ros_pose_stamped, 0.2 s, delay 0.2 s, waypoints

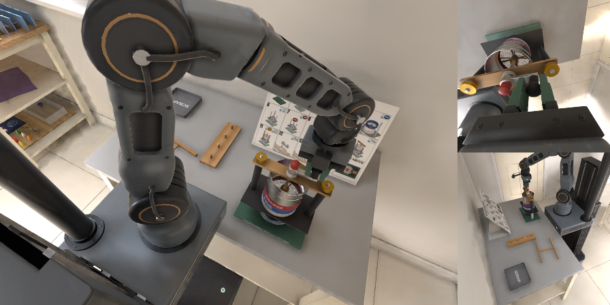R 281 -280 294, -1 -9 -100, -4 -100 9, 23. Base. Camera -100 -217 741, 57 25 -78, 45 -89 5
pose: {position: {x: 0.2811, y: -0.2801, z: 0.2942}, orientation: {x: 0.999, y: -0.019, z: -0.005, w: 0.046}}
gripper: {position: 0.0230}
base: {forward: 0.0000, left: 0.0000, turn_left: 0.000}

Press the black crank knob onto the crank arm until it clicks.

pose: {position: {x: 0.2817, y: -0.2840, z: 0.2874}, orientation: {x: 1.000, y: -0.009, z: -0.004, w: 0.005}}
gripper: {position: 0.0000}
base: {forward: 0.0001, left: 0.0000, turn_left: 0.001}
